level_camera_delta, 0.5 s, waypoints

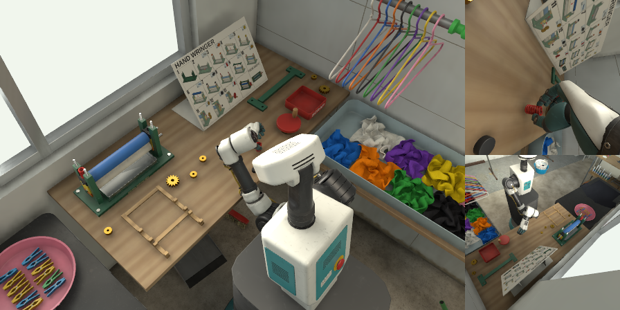R 102 1207 1019, 55 82 18, -31 1 95, 22, tips 21 30 125, 22 62 126, 4 74 125, -13 75 122, -27 77 109. Base. Camera 1255, 0 78 62, 100 0 0

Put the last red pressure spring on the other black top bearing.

R500467500500500500485t501507498i499494498r500500500l500501500 B500500500
